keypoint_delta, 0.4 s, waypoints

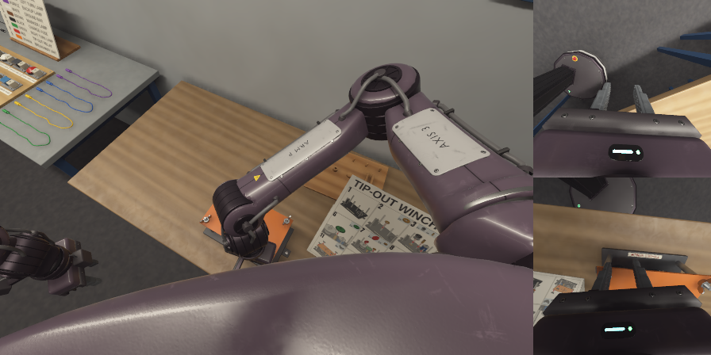R -36 642 127, 0 100 0, -95 0 32, 38. L -449 654 91, 0 100 0, -48 0 88, 41. Base. Head -10 60. Camera 1615, 0 87 50, 100 0 0

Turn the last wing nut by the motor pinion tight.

R511500535498500504503500492 L500500500 B500500500
